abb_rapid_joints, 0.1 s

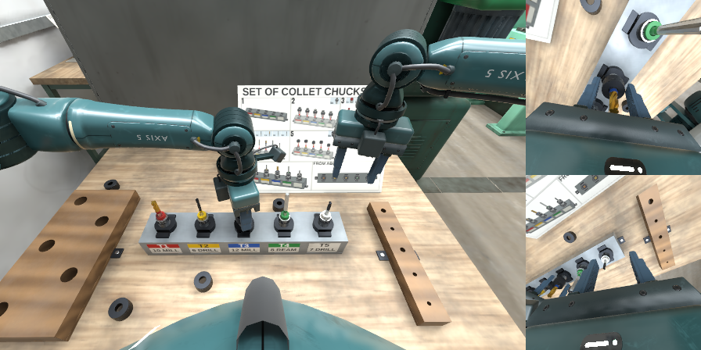R joints 110 45 -104 109 -76 87 -103, 430 -180 200, 0 -1 -100, -26 -96 1, 56. L joints 93 24 -99 107 -89 81 -169, 398 44 106, -1 0 -100, -95 -31 1, 46. Torso joints 430. Base. Head 0 44. Camera 111 0 502, 72 0 -69, 0 -100 0
T_ROB_R: MoveAbsJ [110.4,44.9,-103.7,108.8,-76.5,86.6,-102.9], vmax, fine, tool0;
T_ROB_R: g_MoveTo 55.5;
T_ROB_L: MoveAbsJ [93.2,23.8,-99.4,106.6,-89.0,81.2,-169.4], vmax, fine, tool0;
T_ROB_L: g_MoveTo 46.5;
Set_torso [430.3];
Set_base [0.0,0.0,0.0];
Set_head [0.0,44.0];

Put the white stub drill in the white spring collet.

T_ROB_L: MoveAbsJ [93.0,23.9,-99.2,106.8,-89.2,81.2,-151.6], vmax, fine, tool0;
Set_base [0.1,0.0,0.0];
